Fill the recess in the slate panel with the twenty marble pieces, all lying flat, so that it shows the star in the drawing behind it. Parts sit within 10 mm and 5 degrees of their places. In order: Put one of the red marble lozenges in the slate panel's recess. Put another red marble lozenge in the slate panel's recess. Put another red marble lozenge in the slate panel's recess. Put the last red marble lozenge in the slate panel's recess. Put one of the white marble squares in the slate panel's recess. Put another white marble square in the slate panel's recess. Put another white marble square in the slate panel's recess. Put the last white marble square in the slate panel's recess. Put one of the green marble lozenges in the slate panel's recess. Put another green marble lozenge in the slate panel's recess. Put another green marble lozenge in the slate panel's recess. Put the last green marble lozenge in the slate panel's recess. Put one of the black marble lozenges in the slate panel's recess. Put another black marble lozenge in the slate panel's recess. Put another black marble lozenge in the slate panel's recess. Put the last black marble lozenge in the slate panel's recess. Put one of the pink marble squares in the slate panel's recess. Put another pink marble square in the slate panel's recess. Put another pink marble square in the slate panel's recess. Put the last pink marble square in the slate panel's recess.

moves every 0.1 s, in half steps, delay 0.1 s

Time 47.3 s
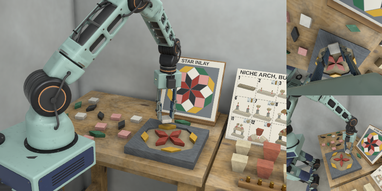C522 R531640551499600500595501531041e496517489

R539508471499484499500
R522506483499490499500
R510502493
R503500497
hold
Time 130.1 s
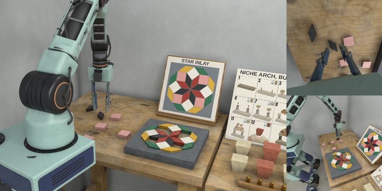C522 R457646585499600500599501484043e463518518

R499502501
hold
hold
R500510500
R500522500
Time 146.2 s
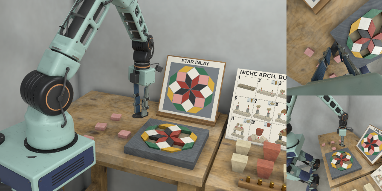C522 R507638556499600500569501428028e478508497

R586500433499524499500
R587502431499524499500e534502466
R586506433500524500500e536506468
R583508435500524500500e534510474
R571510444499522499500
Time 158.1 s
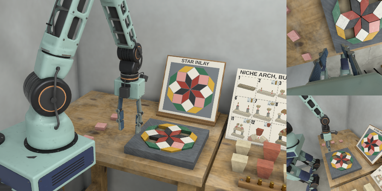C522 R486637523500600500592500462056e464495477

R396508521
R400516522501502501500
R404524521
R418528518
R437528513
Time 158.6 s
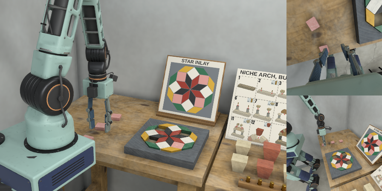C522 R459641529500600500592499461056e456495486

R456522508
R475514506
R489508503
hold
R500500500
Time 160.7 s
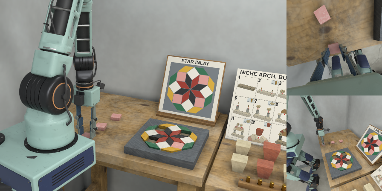C522 R452646530499600500592501461041e456496488

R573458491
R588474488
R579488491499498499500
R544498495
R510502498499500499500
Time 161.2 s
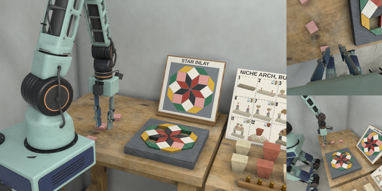C522 R471637528499600500592501462037e460494479

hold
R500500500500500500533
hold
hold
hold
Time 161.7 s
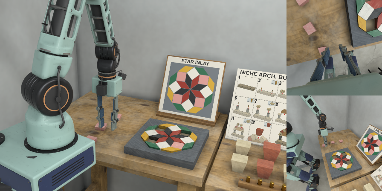C522 R471638528499600500592501462050e461494480

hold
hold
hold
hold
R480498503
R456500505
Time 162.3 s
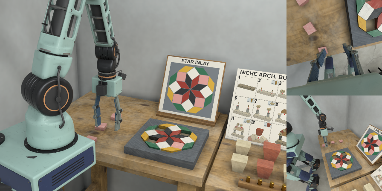C522 R469637528499600500592501462070e460494480

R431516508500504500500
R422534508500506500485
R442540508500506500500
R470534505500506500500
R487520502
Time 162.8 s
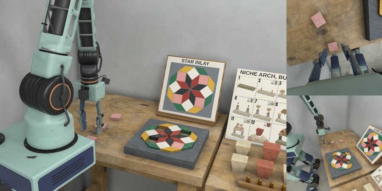C522 R454645530499600500590500457055e457497489

hold
hold
hold
R500510500
R499520499
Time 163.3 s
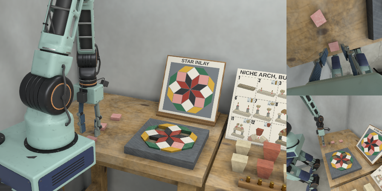C522 R453647530499600500590501457055e457498491

R499524499
R500522500
R500516500
R501508501501500499483
R500504500
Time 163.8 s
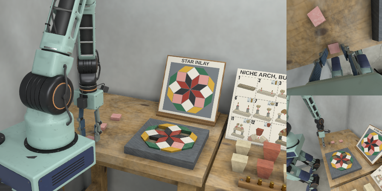C522 R453652530499600500590501457052e457500496

hold
hold
R500490500
R503478500
R516458498500500500496
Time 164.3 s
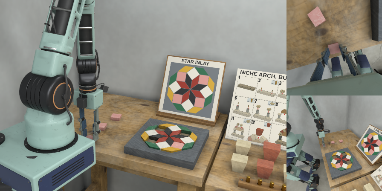C522 R454649530500600500590500457041e457499494

R532446495
R561446492500498500500
R586458489
R600478486499498501500
R606492486
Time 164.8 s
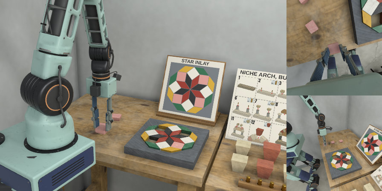C522 R472638528499600501591501458040e461494479

R606500486499496499500
R607502487
R606504486500496497500
R605508487e555520492
R589510489500498497500
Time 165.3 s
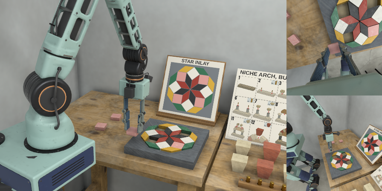C522 R501639524499600500592501461040e474499478

R573510491
R548508494501498499500
R528506497
R513502498
R503500500499500499500
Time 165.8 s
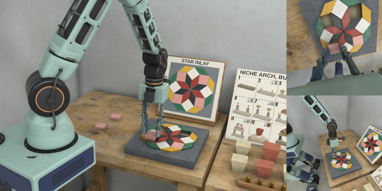C522 R514641522499600501593501462040e481502477

hold
hold
hold
R500504500
R499508499
R500508500
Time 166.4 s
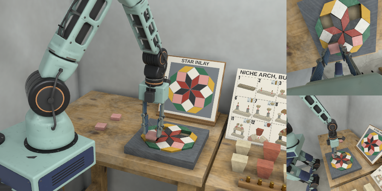C522 R513641522500600500593500462040e482502478

R499508501
R499510501
R500510500
R500508500
R500508500
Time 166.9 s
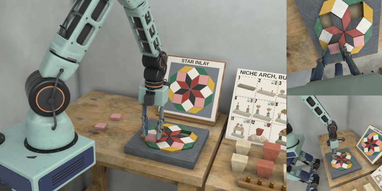C522 R513644522500600500593500463040e483503479

R500508500
R500506500
R500504500
hold
hold
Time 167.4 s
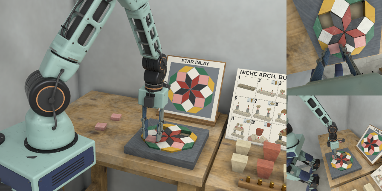C522 R513646522500600500593500462040e484504480

hold
R500498500500500500510
R500498500500498500507
hold
R500500500500500500500
hold
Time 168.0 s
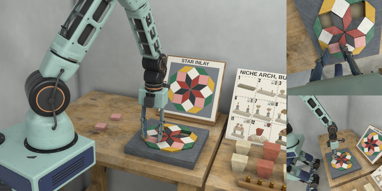C522 R513646522500600500593500463048e484504479

hold
R500488500
R493474504
R471464522500498500500
R444464537500496500508
R426474553500494500500
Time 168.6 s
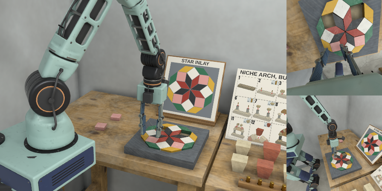C522 R509640526500600500593500464048e477500479

R417490556499492501500
R413498560499490501500
R412500562500490500500
R413502560501492501500
R416508560501492501500
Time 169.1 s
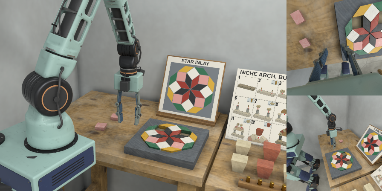C522 R485637542500600500596500472056e469500488

R416518560501490501500
R420524556501490501500
R431528547501492501500
R445528539501492501500
R465522524501494501500
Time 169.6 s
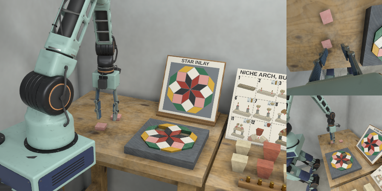C522 R464643556500600499598500480056e465505501

R480514514
R492506506500498500500
R497502503
hold
hold
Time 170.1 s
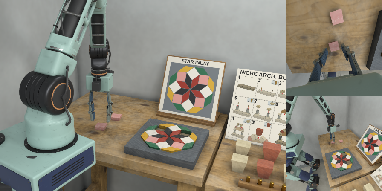C522 R460646559500600499598500482056e464507504

R500510500
R500522500501500501500
R500524500
R500520500e509512511
R500514500e507508507
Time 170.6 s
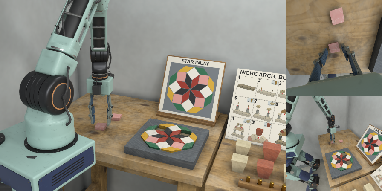C522 R460650559499600500598501482056e466509507

R500510500501500499482e503504506
Re500502503
R499502499500500500500
hold
hold
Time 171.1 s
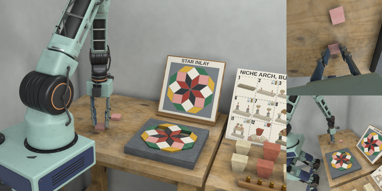C522 R460652559499600500598501482041e466510507

R500492500
R503480500500500500496
R513462498500502500500
R525448494
R548448488500504500500
R572456484499508501500
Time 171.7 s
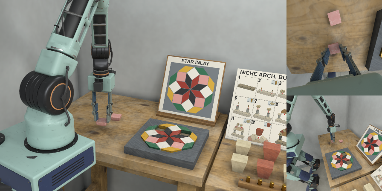C522 R464643558500600501598501481041e467505499

R587474482499508501500
R593490482500508500500
R595498481499508499500
R592498481499508499500
R593500479501508499500
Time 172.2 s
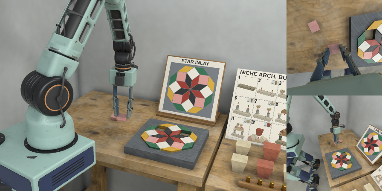C522 R489638553499600500596501473040e476505492

R595504481501508499500
R595506481500508500500
R590508482499508499500
R578510484500506497500
R563510487500506497500
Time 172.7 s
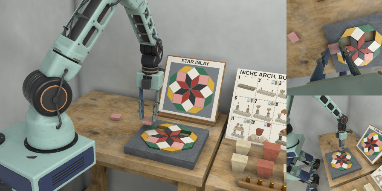C522 R514639548499600500594501466040e486510490

R544508490501506499500
R525506494500504500500
R511502497
hold
hold
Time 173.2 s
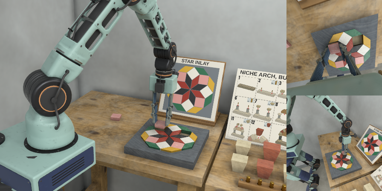C522 R523641546499600500593501463040e489512489

hold
hold
R500504500
R499508501
R499508501
R500508500
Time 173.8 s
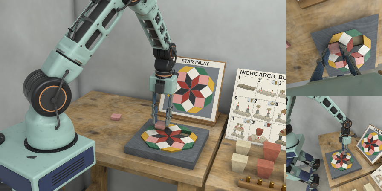C522 R523642546499600500593501463040e490512490

R500510500
R500510500
R500508500
R500508500
R500508500
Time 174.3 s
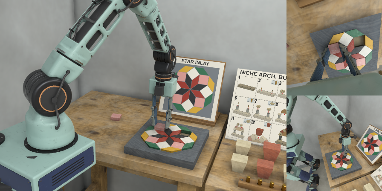C522 R523645546499600500593501463040e491513491

R500506500
hold
hold
hold
R500502500500502500510
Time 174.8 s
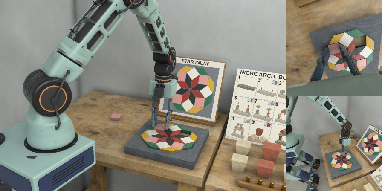C522 R523646546499600500593501463040e491514491

R500502500500502500507
R500500500
hold
hold
hold
R500488500
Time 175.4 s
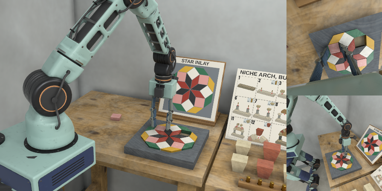C522 R523646546499600500593501462048e491514492

R494474503
R473464519501496499500
R450464537500494500508e475482503
R433474552500494500500e473490516
R426486559500492500500e472496529
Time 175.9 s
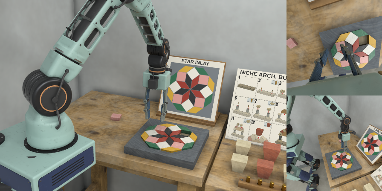C522 R513638553500600501594500465056e485510492

R420496562500490500500e474502536
R420500562500490500500e475508537
R420504562500492500500
R420508562500492500500
R421518560500490500500
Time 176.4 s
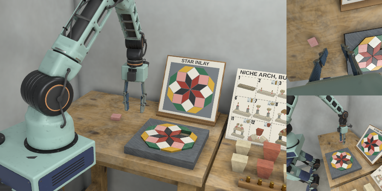C522 R491638570500600500597500474056e477512503

R427526555501490501500
R438528549501492501500
R452528537500492500500
R468522524501494501500
R480514514501496501500
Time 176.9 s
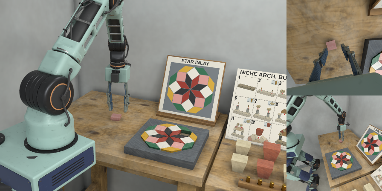C522 R475645582500600500598500481056e473519514

R493506507
hold
R500500500
hold
hold
R500510500
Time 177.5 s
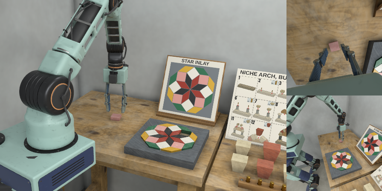C522 R474646583499600500598501482056e473519515

R500520500500498500500
R500524500
R500522500
R500514500
R500508500500500500482
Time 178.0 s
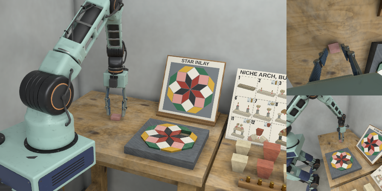C522 R474651583499600500599501483056e473522517

R499506499
hold
hold
hold
R500490500
R501476499500500500496
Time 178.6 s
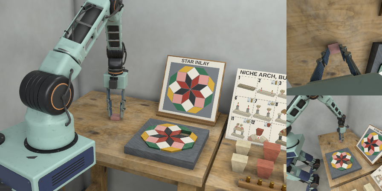C522 R474652583499600500599501483041e473522517

R513456493501502499500
R528444483
R553444465500504500500
R576456451499508501500
R588476444499508501500
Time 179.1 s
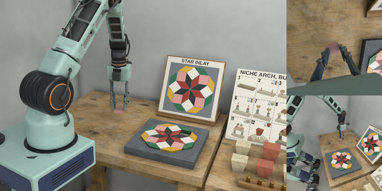C522 R483640577500600501598500480040e475514506

R591492441499506501500e539490457
R591500441500506500500e539496460
R594500441499508499500e535498461
R590500442499508499500
R593500440499506499500
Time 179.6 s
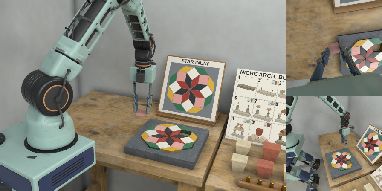C522 R508638561500600500596501474040e485512495

R591500441500506500500
R593502442500508500500
R594506441499508499500
R590508442499506499500
R576510451501506499500
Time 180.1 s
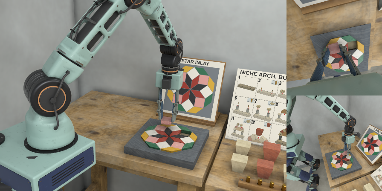C522 R534638545499600500595501467040e495515487

R563510461501508499500
R544510473
R524506484499502499500
R510502493499502499500
hold
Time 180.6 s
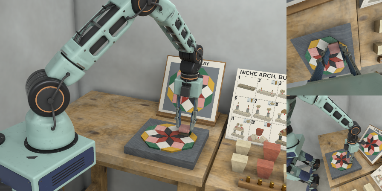C522 R547641537500600500593500463040e499518484

R500500500
hold
R500500500
R500504500
R499508499
R499508499
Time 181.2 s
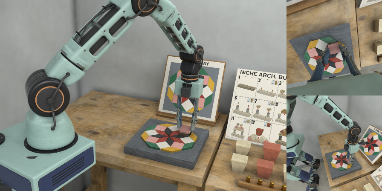C522 R546642537500600500593500463040e499518484

R499508499
R500510500
R500510500
R500510500
R500508500
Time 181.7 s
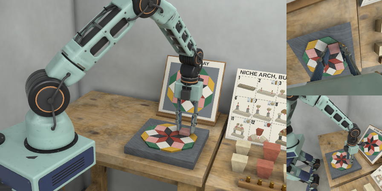C522 R546644537500600500593500463040e500519485

R500508500
R500506500
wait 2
R500500500
hold
R500500500500500500510
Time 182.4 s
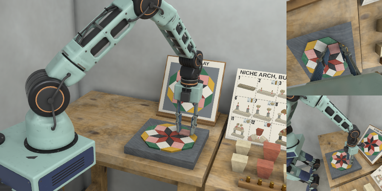C522 R546646536500600500593500463040e501520485

R500500500500500500507
hold
hold
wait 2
R500486500
R500470500
